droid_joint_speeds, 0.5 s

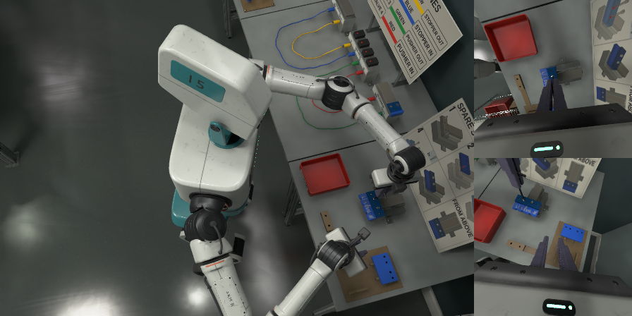R joints 63 59 -59 121 -111 72 23, 497 -176 139, 44 32 -84, 59 -81 1, 24. L joints 86 1 -71 57 -104 104 163, 550 9 156, 0 1 -100, 94 34 0, 4. Torso joints 391. Base. Camera 205 -489 1432, -9 39 -92, 99 17 -3

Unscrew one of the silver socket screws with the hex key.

[0.00, 0.00, 0.00, 0.00, 0.00, 0.00, 0.00, 0.81, 0.06, 0.02, -0.10, 0.01, 0.11, -0.05, -1.78, 1.00, 0.000, 0.000, 0.000, 0.000]
